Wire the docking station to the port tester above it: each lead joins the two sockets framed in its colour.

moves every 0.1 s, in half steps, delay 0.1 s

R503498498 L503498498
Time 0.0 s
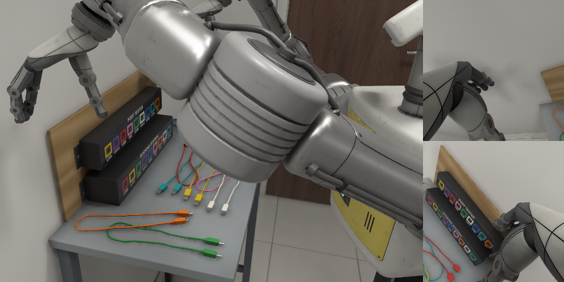C527 R493567524500600500401500487104t509490633i525612635m507613635r489613631e572579556 L440563396500600500599500513104t509510633i525388635m506387635r489387631e510531325

Ri499500500m500498500
Ri497500500m499479498r500489501
Ri494500500m498453484r499455493
Ri493500499m500442458r499437468
Rm501458454r500446443
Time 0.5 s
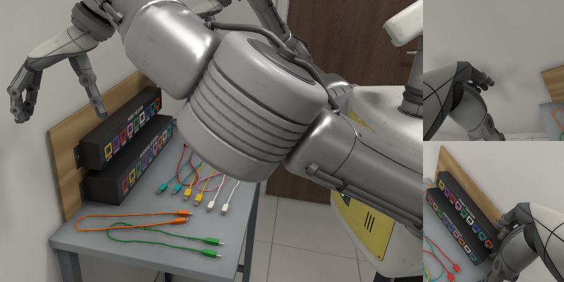C527 R493567523500600500401500487088t509490633i520612635m505576626r488582629e572579556 L440563396500600500599500513104t509510633i525388635m506387635r489387631e510531325

Rm502482467r501475449
Rr501495476
Rm500499493r501499493
Rm500500495r501501497
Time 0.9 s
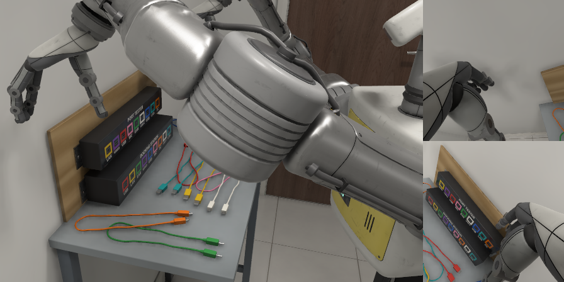C527 R493567523500600500401500487073t509490633i517612634m507547585r489543574e572579556 L440563396500600500599500513104t509510633i525388635m506387635r489387631e510531325

hold
hold
hold
Rt501505501i500491502 L509498489
Rt501509501i499488502 L517498476
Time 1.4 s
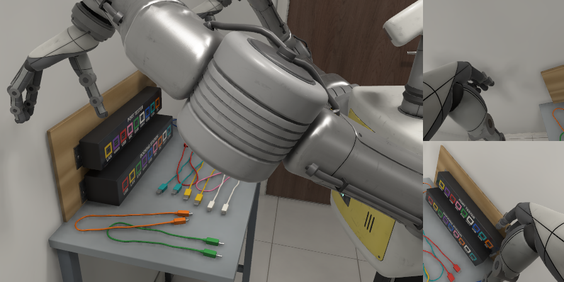C527 R493567523500600500401500487073t509490633i517612634m507547580r490544571e572579556 L440563396500600500599500513104t509510633i525388635m506387635r489387631e510531325

Rt502511500i500486501 L529498455
Rt502510500i500488500 L540498435
Rt502509500i500490500 L550498418
Rt502510500i500490500 L558498408
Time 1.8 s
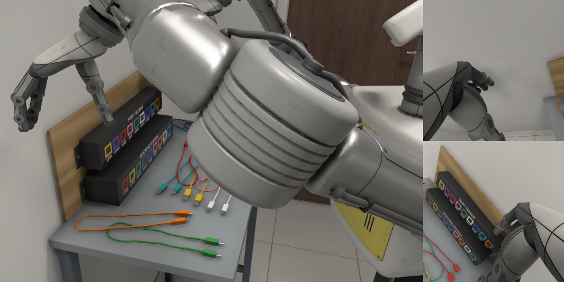C527 R493567523500600500401500487051t511503634i517595636m507547580r490544571e572579556 L446563386500600500599500513104t509510633i525388635m506387635r489387631e513531316

Rt502511500i500490500 L560498404
Rt502511500i500489500 L560498404
Rt502510500i500489500 L560498404
Rt502509500i500489500 L558498405
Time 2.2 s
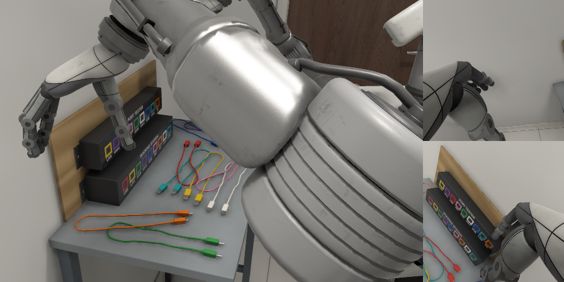C527 R493567523500600500401500487032t513516634i517582636m507547580r490544571e572579556 L458563367499600500599501513104t509510633i525388635m506387635r489387631e522532296

Rt501508500i499494500 L560498404
Rt501507500i499495499 L560498404
Rt500498500i500497499 L560498404
Rt500511498i502483496m500500498r500500499 L560498404
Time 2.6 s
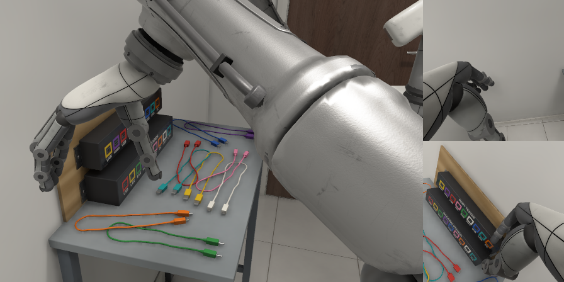C527 R493567523500600500401500487018t514525634i516573635m507547580r490544571e572579556 L470563347499600500599501513104t509510633i525388635m506387635r489387631e536534279

Rt500500501i500499500m500501500r499500500 L560498404
Rt501503500 L560498404
Rt500509498i500496499m500500501 L560498404
Rt500502500i499503501 L560500404e600518451
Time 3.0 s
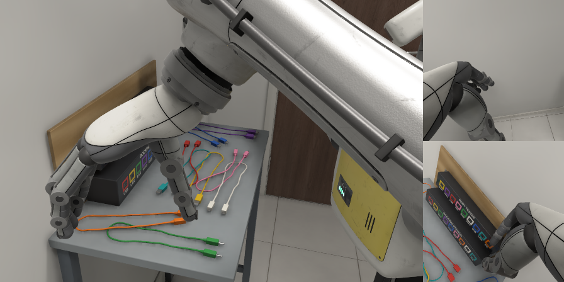C527 R493567523500600500401500487014t515528634i516569635m507548580r489544571e572579556 L482563328499600500599501513104t509510633i525388635m506387635r489387631e554538265

Ri500503501 L558500405e603516459
L558498405e603516466
L559498407
L559500407
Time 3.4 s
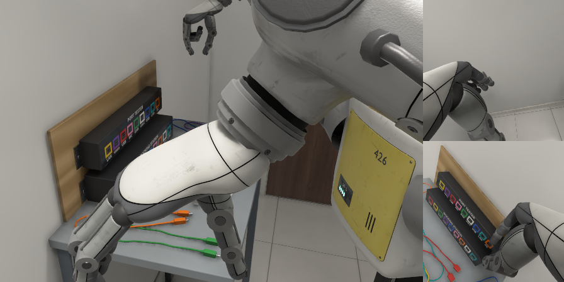C527 R493567523500600500401500487013t515530634i517571635m507547580r489544571e572579556 L494563309500600500599500513104t509510633i525388635m506387635r489387631e575542256

L555500415
L546498426
L534498447
L521498468
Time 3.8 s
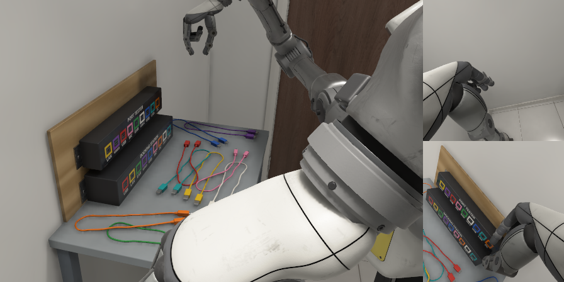C527 R493567523500600500401500487013t515530634i517571635m507547580r489544571e572579556 L504563292500600500599500513104t509510633i525388635m506387635r489387631e596545253

L510498486
L504498495
hold
hold
hold
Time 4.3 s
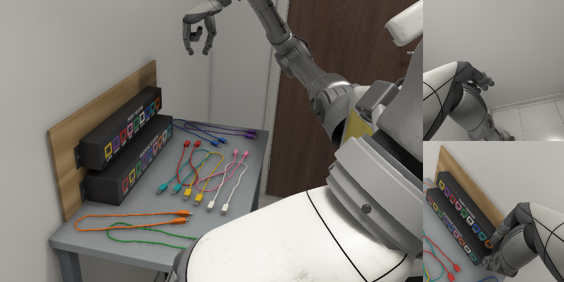C527 R493567523500600500401500487013t515530634i517571635m507547580r489544571e572579556 L506563289500600500599500513104t509510633i525388635m506387635r489387631e600546253

L503500500
R504496499
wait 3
R503494500 L503494500
R503480500e500482500 L503480500e497484500
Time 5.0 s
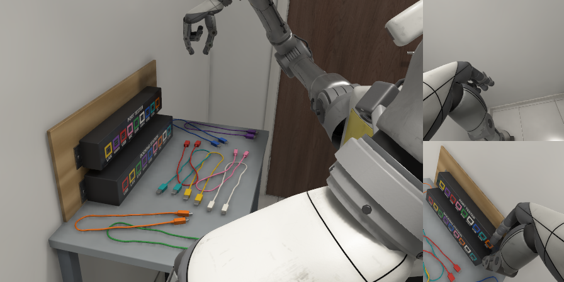C527 R493566523500600500401500487013t515530634i517571635m507547580r489544571e572579556 L506563289500600500599500513104t509510633i525388635m506387635r489387631e600546253

R503464500e500464500 L502462499e498466501
R503450498e499452498 L502450499e497454500
R504446499e497448500 L503446500e494456499
R503450500e497452500 L503452500e496456501
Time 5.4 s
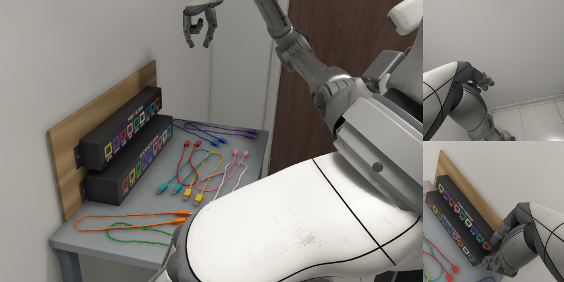C527 R493560523500600500401500487013t515530634i517571635m507547580r489544571e572572556 L506557289500600500599500513104t509510633i525388635m506387635r489387631e600540253

R503460500e500460500 L502460499e500458500
R502474499e503470500 L502472499e504462499
hold
hold
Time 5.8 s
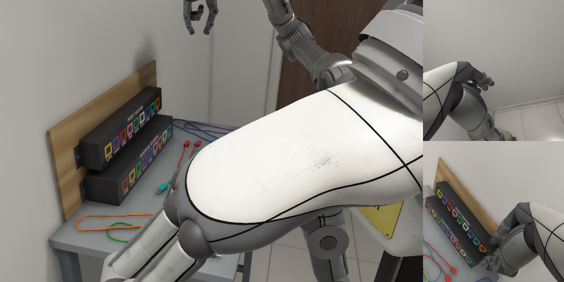C527 R493551523500600500401500487013t515530634i517571635m507547580r489544571e572564556 L505548289500600500599500513104t509510633i525388635m506387635r489387631e600532253

R503498500
hold
hold
B499500497
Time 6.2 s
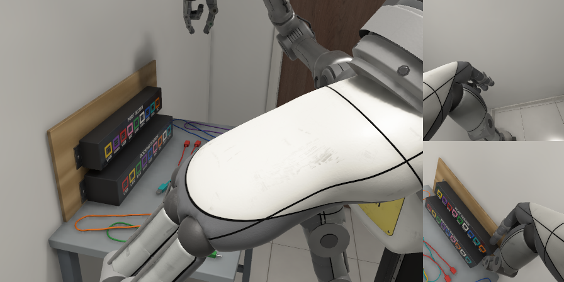C527 R493551523500600500401500487013t515530634i517571635m507547580r489544571e572564556 L505548289500600500599500513104t509510633i525388635m506387635r489387631e600531253

B494502485
B488504467
B482506450
B479506442
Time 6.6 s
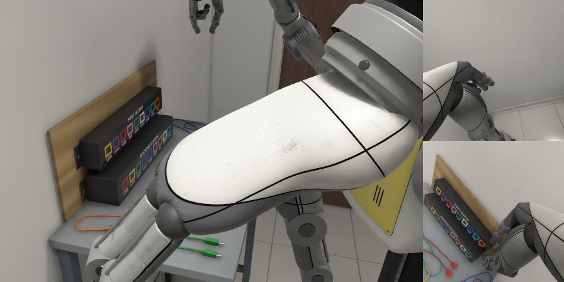C527 R500552528501600500400501491013t515530634i517571635m507547580r489544571e581564557 L502548293500600500600500508104t509510633i525388635m506387635r489387631e596531253

B479506443
B483505453
B489504470
hold
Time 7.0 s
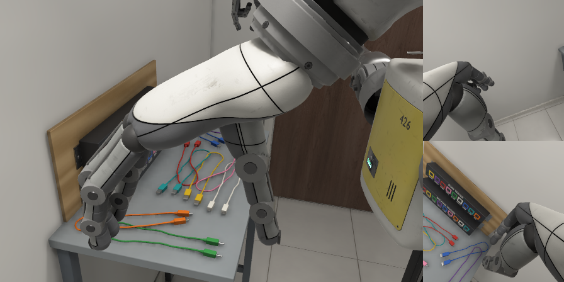C527 R531551542500600500400500507013t515530634i517571635m507547580r489544571e614564558 L496548310500600500600500493104t509510633i525388635m506387635r489387631e581531255

hold
hold
hold
hold
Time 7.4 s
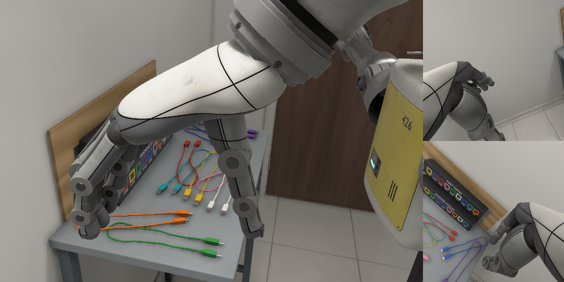C527 R533551542500600500400500509013t515530634i517571635m507547580r489544571e618563557 L494548311500600500600500491104t509510633i525388635m506387635r489387631e579531255

hold
hold
L501500499
hold
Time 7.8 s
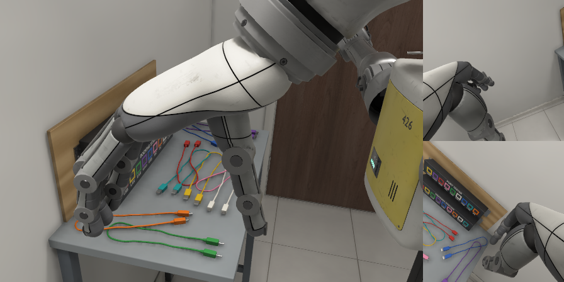C527 R534551542500600500400500509013t515530634i517571635m507547580r489544571e618564557 L495548311500600500600500491104t509510633i525388635m506387635r489387631e579531255

hold
E501500
E513499
E537497
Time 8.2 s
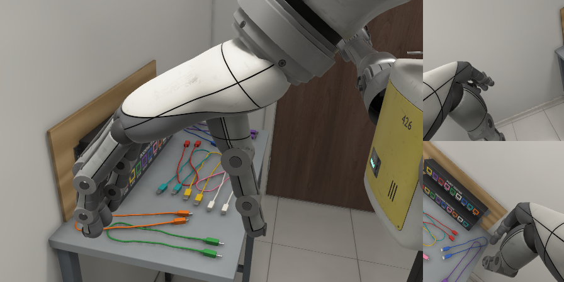C527 R534551542500600500400500509013t515530634i517571635m507547580r489544571e618564557 L495548311500600500600500491104t509510633i525388635m506387635r489387631e579531255

E562495
E571494
E557496
hold
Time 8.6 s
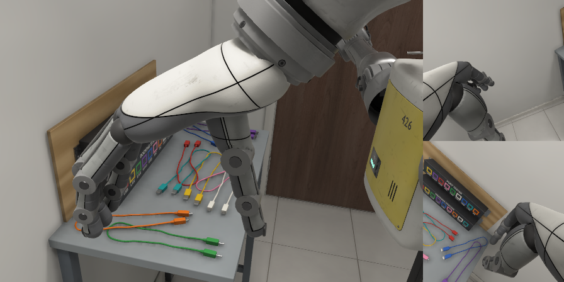C527 R534551542500600500400500509013t515530634i517571635m507547580r489544571e618564557 L495548311500600500600500491104t509510633i525388635m506387635r489387631e579531255

hold
hold
hold
hold
hold
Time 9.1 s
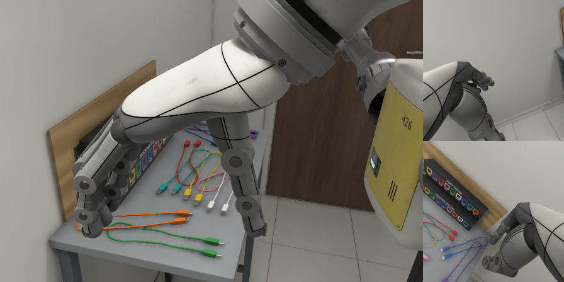C527 R534551542500600500400500509013t515530634i517571635m507547580r489544571e618564557 L495548311500600500600500491104t509510633i525388635m506387635r489387631e579531255

hold
R502498499
R499498498
R493500495501500502500
R484500493500500504500
R479500491e489500502
R473500490499502505500e482496501
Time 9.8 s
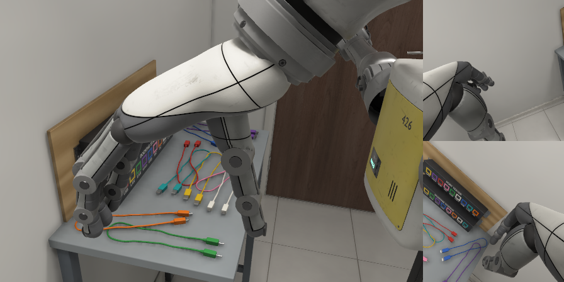C527 R532551542499600500400499509013t515530634i517571635m507547580r489544571e618563557 L495548311500600500600500491104t509510633i525388635m506387635r489387631e579531255

R465500488500502507500e482494501
R461500483501500509500e482494501
R455498482502500511500e482494501
R451500480501500513500e479494500
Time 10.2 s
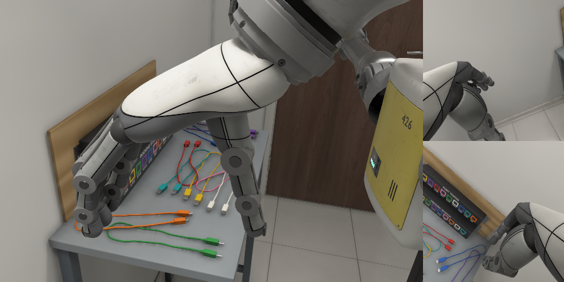C527 R524552539495600500401495510013t515530634i517571635m507547580r489544571e614562557 L495548311500600500600500491104t509510633i525388635m506387635r489387631e579531255

R448500477501500513500e479492500
R443500473501500513500e475490501
R441500469502498515500e472490500
R439498466501498518500e477488500
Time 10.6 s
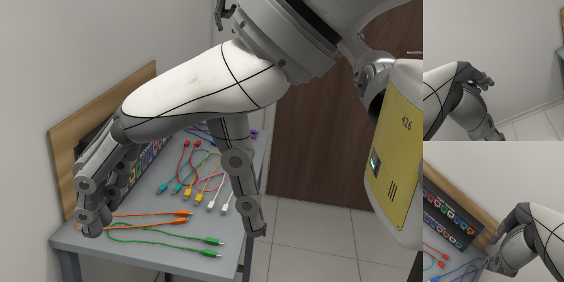C527 R513552535487599501401487510013t515530634i517571635m507547580r489544571e609559557 L495548311500600500600500491104t509510633i525388635m506387635r489387631e579531255

R439498466501496518500e478484499
R439498461502496520500e476484498
R439498459502494520500e476484498
R440498456500494521500e476486498
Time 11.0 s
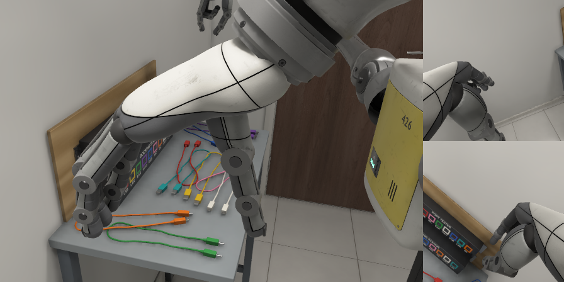C527 R499552528476597502403476507013t515530634i517571635m507547580r489544571e605555557 L495548311500600500600500491104t509510633i525388635m506387635r489387631e579531255

R445498456500492521500e477484497
R448500454501490522500e482482497
R453502451500488521500e484480496
R457504449500486521500e485476495
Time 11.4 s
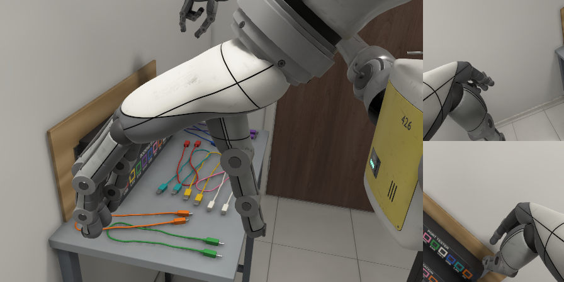C527 R486552519464593501407464502013t515530634i517571635m507547580r489544571e600551556 L495548311500600500600500491104t509510633i525388635m506387635r489387631e579531255

R464504449499484519500e491478496
R471506450499482519500e494474494
R475514452501482518500e494484497
R471524461509488520500e478508501
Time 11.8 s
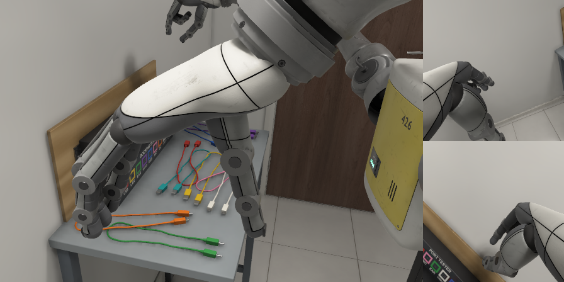C527 R478553509453588497412452492013t515530634i517571635m507547580r489544571e598545555 L495548311500600500600500491104t509510633i525388635m506387635r489387631e580531255

R467530471518496524500e459538505
R465532467522498526500e447552505
R465536460520498527500e442562503
R466552448516494528500e437574499
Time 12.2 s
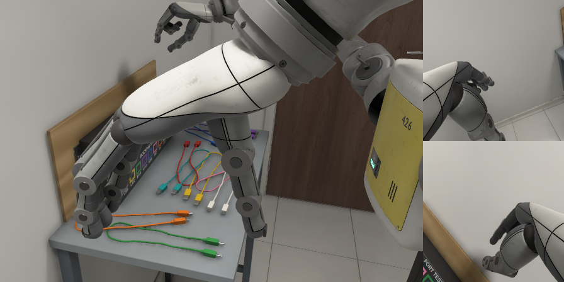C527 R470558502440580504421441482013t515530634i517571635m507547580r489544571e592550556 L495548311500600500600500491104t509510633i525388635m506387635r489387631e579531255

R466560416524474530500e429588492
R470536367550440538500e424574488
R483504334575416549500e420546481
R507492323587408559500
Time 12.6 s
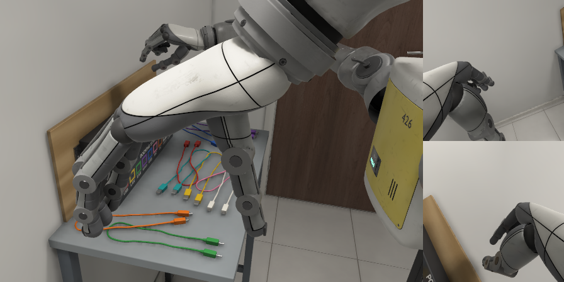C527 R462567484422563505442432454013t515530634i517571635m507547580r489544571e578565554 L495548311500600500600500491104t509510633i525388635m506387635r489387631e580530255

R528498325588408565500
R548516331587406570500
R564534346581406573500
R578552358576404576500
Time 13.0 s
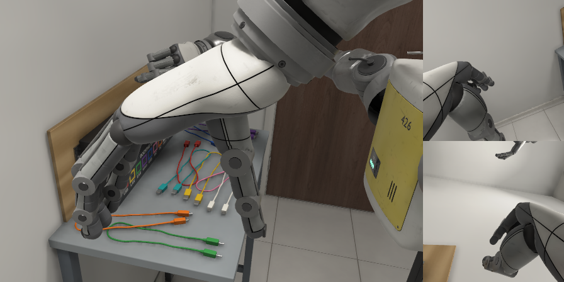C527 R465567447407528478514470406013t515530634i517571635m507547580r489544571e562568549 L495548311500600500600500491104t509510633i525388635m506387635r489387631e580531255

R589566377572402576500e424500456
R596580401568400574500e425486453
R600592424565398569500e428478451
R603600450562396564500e429476449
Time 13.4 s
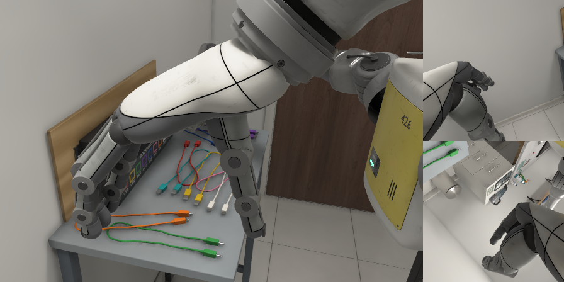C527 R483580419431506428568539438013t515530634i517571635m507547580r489544571e548568541 L495548311500600500600500491104t509510633i525388635m506387635r489387631e580530255

R610594471563400558500e435458447
R612576491568416551500e443426445
R596558510569440548500e456412451
R569544527566456550500e468410452
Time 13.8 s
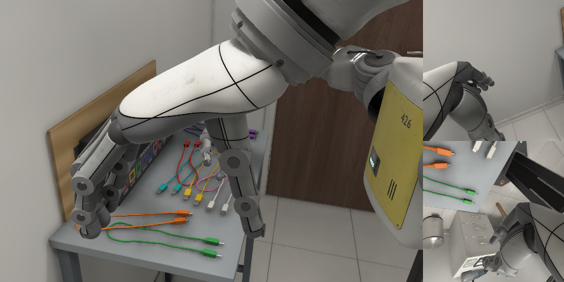C527 R508600410484527405559580512013t515530634i517571636m507547580r489544571e536560531 L494548311500600500600500491104t509510633i525388635m506387635r489387631e580530255

R541530539562464552500
R518522547558470552500
R498508549551476553500
R487498549544480553500e495424464
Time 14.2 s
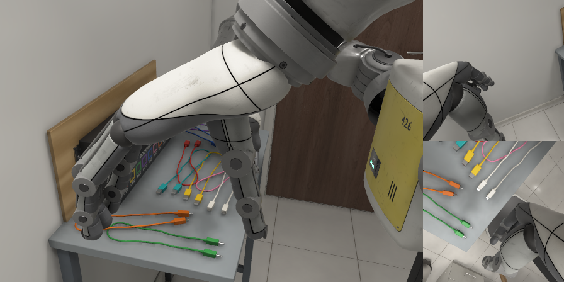C527 R517610418492561421520579559013t515530634i517571636m507547580r489544571e531543523 L495548311500600500600500491104t509510633i525388635m506387635r489387631e580531255

R476488546542482552500e497428463
R468484548540484549500e500434463
R459484558542488545500e502440464
R454486568545490539500e503452468
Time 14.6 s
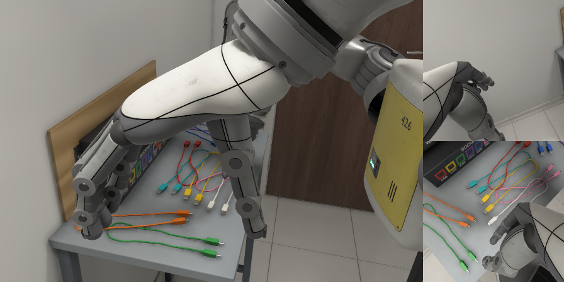C527 R512610428476576439484559580013t515530634i517571636m507547580r489544571e531529516 L495548311500600500600500491104t509510633i525388635m506387635r489387631e580531255

R453486571548494535500e499456470
R456482567543496531500e499464470
R462478559538498526500e501468474
R469476550532498523500e501474478
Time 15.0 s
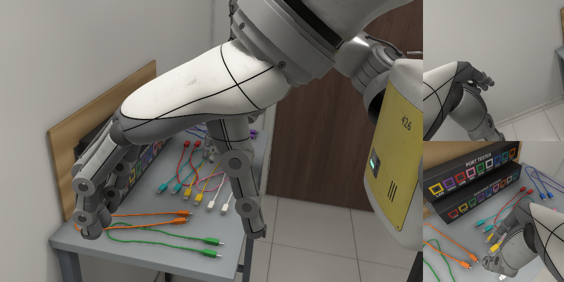C527 R501608443459583462468526591013t515530634i517571636m507547580r489544571e532520511 L495548311500600500600500491104t509510633i525388635m506387635r489387631e580531255

R477478541526500517500e502480483
R483482531520500514500e499486487
R490486522515500510500e498492489
R495490512e499494494
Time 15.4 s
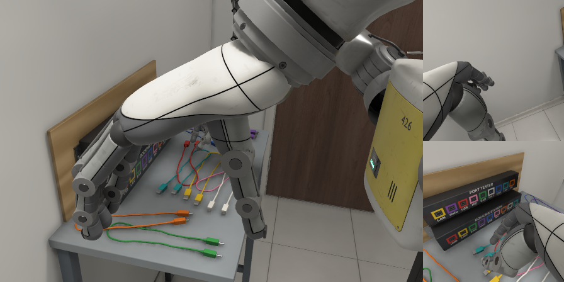C527 R495604452448583477465504593013t515530634i517571636m507547580r489544571e533515508 L495548311500600500600500491104t509510633i525388635m506387635r489387631e580531255

hold
hold
R502500503
hold
hold
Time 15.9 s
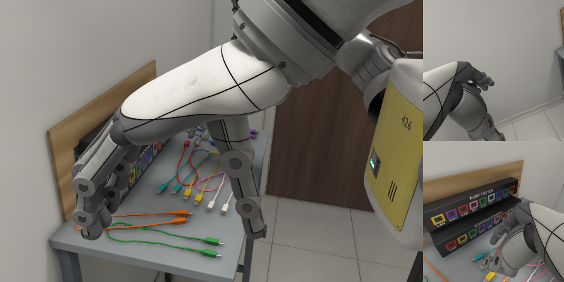C527 R494603453447582480465500593013t515530634i517571636m507547580r489544571e533514507 L495548311500600500600500491104t509510633i525388635m506387635r489387631e580531255

R500502504501496502500
R497508506501492502500
R491516512500484500500
R487524517500478500500
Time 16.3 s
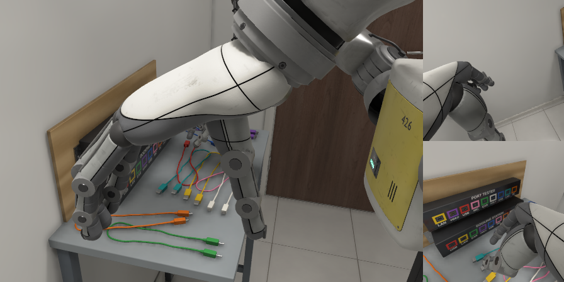C527 R493604454447582478461499592013t515530634i517571636m507547580r489544571e533515508 L495548311500600500600500491104t509510633i525388635m506387635r489387631e580531255

R482530522498470501500
R479536524498466501500
R479538524500464500500
R482538522500464500500
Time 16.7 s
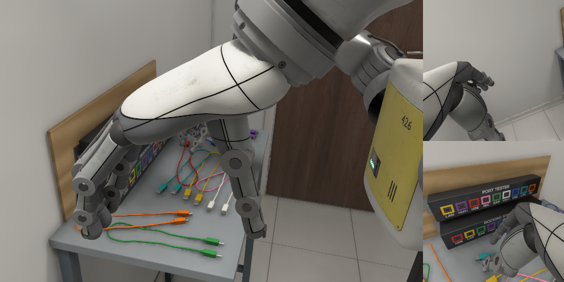C527 R489611457453582467442500582013t515530634i517571636m507547580r489544571e538519518 L495548311500600500600500491104t509510633i525388635m506387635r489387631e580531255

R484538521498462501500e537524548
R482540522498462501500
R482540522500462500500
R482542522500464500500
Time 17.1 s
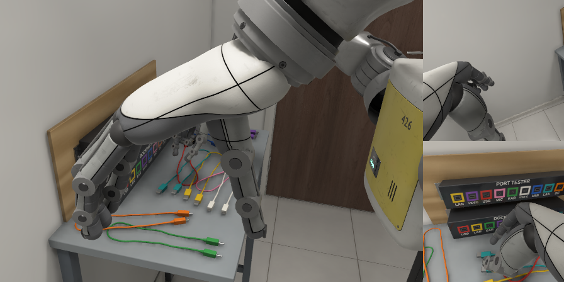C527 R485620461464582456423500563013t515530634i517571636m507547580r489544571e545524528 L495548311500600500600500491104t509510633i525388635m506387635r489387631e580531255

R481542520498464501500
R480540518499466503500e514532524
R479538519499470503500e511538524
R478538517500476500500e508542523
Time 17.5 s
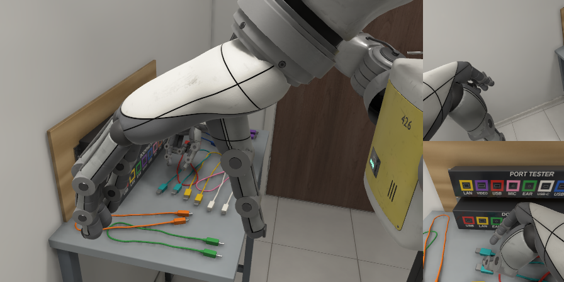C527 R481628464475582448409499542013t515530634i517571636m507547580r489544571e550530534 L495548311500600500600500491104t509510633i525388635m506387635r489387631e580531255

R478532515500486500500e500542516
R481524511498492501500e497536511
R487516510e497526506
R492510507e498520504
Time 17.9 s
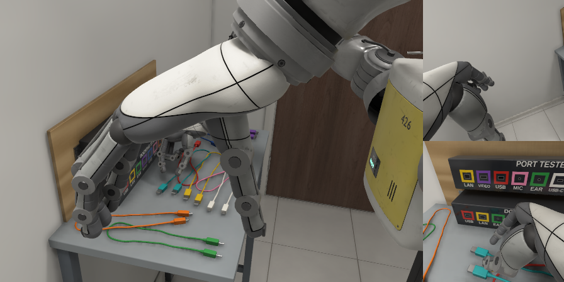C527 R477635467481582446406500533013t515530634i517571636m507547580r489544571e551538538 L495548311500600500600500491104t509510633i525388635m506387635r489387631e580531255

Re499512503
hold
hold
R498502497500502500500
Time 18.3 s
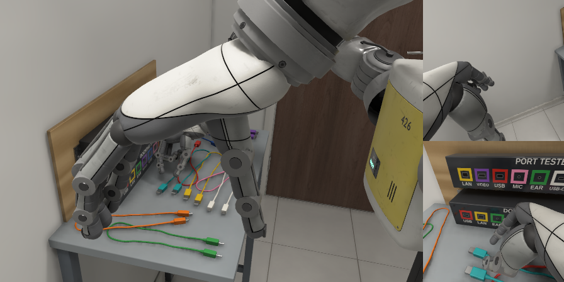C527 R476636467481582446406500533013t515530634i517571636m507547580r489544571e551540539 L495548311500600500600500491104t509510633i525388635m506387635r489387631e580531255

R496506493500506500500
R493512488500510500500
R491516484500510500500
R492520486502508499500
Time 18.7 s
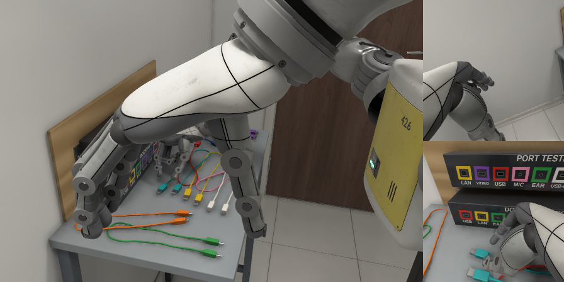C527 R474638465478582447407500537013t515530634i517571636m507547580r489544571e549542538 L495548311500600500600500491104t509510633i525388635m506387635r489387631e580531255

R494518490
R499518494500502500500
R500518496
R499512498
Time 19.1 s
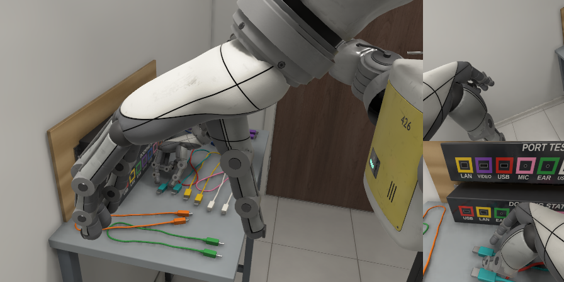C527 R473642463477582448408500540013t515530634i517571636m507547580r489544571e545546536 L495548311500600500600500491104t509510633i525388635m506387635r489387631e580531255

R499508498
hold
R503502501
hold
hold
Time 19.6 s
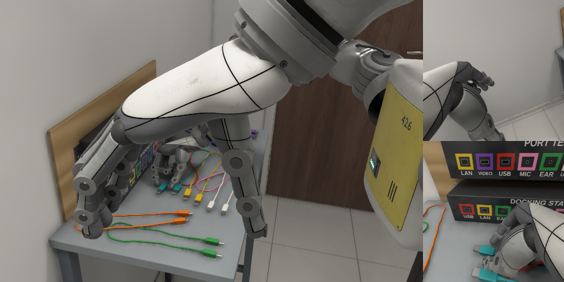C527 R473643463477582448408500540012t515530634i517571636m507547580r489544571e544548536 L495548311500600500600500491104t509510633i525388635m506387635r489387631e580531255

hold
R501500502t500501500i499498500
Rt501504500i500495500
Ri500495500
Rt501504500i501494500
Rt501504500i501494500
Ri501494500
